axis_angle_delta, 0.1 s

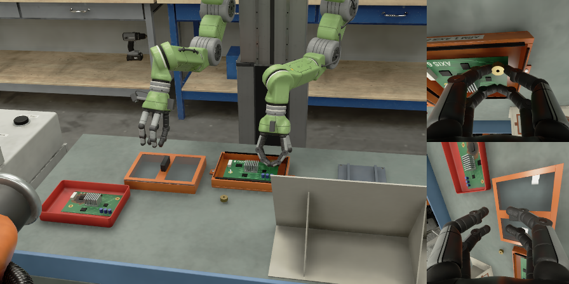R 535 -288 137, 46 -10 -88, -88 10 -46, 29, tips 19 -23 147, 18 22 146, -18 22 146, -18 -22 146. L 460 61 43, 34 -3 -94, 8 100 0, 15, tips 19 15 146, 18 -16 146, -18 -6 142, -18 4 142. Base. Camera 1821 212 917, -84 -20 -50, -21 98 -5

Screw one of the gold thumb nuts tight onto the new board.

right position: 0.0 0.0 0.0; rotation: -0.96 -0.20 -0.22 0.1; gripper: 2.9; thumb: 0.0 0.1 0.0; index: 0.0 0.0 0.0; middle: 0.0 0.0 0.0; ring: 0.0 0.0 0.0
left position: -0.3 -0.6 -0.1; rotation: 0.00 0.00 -1.00 26.5; gripper: 0.0; thumb: 0.0 -1.6 -0.7; index: 0.1 2.6 -1.3; middle: 0.0 1.3 -0.7; ring: 0.0 -1.3 -0.7
base: 0.0 0.0 0.0
